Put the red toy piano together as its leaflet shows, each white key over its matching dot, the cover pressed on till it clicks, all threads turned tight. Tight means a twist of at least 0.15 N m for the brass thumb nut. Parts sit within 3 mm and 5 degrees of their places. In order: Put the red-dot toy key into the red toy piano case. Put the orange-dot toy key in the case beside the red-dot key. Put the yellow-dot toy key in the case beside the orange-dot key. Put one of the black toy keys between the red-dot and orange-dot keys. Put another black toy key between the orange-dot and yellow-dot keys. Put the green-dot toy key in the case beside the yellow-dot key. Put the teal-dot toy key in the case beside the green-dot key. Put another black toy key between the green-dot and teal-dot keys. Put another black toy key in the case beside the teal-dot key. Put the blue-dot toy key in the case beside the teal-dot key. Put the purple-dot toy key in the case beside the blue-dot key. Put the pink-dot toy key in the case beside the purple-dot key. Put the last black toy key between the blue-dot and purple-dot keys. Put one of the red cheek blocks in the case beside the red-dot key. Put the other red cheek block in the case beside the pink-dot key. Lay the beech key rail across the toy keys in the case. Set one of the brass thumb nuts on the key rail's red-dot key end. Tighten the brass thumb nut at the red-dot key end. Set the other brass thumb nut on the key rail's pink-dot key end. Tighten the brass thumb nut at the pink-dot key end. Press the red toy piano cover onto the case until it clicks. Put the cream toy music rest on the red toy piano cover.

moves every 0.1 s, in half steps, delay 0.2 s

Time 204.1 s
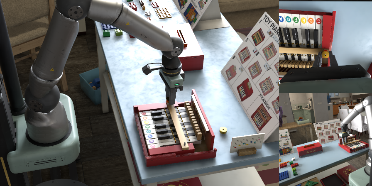C538 R525747553501600500490500600023e452638532

R494502500502616502500
R494502500502616502500
R494502502502616502500
R496502502502616500500
R496502502502616500500
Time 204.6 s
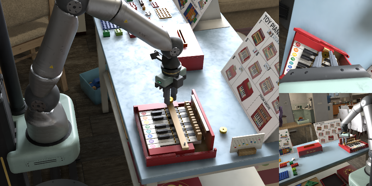C538 R525747553501600499586499552023e451637537

R496500502502618500500e500500508
R498500502502618500500
R498500502502616498500
R500500502502616498500
R500500502502610500500
